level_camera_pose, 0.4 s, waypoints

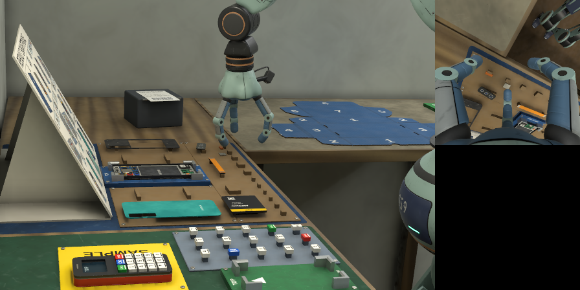R 73 395 1544, 8 99 8, 22 6 -97, 84, tips 0 -56 147, 41 24 146, -41 24 146. Base. Camera 435, 1 26 96, 100 -6 0
R518599636508599508522506403084t500500500i500500500m500500500 B500500500

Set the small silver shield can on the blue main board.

R513599631503600504522503403049t500518494i483490487m517490487 B500501500
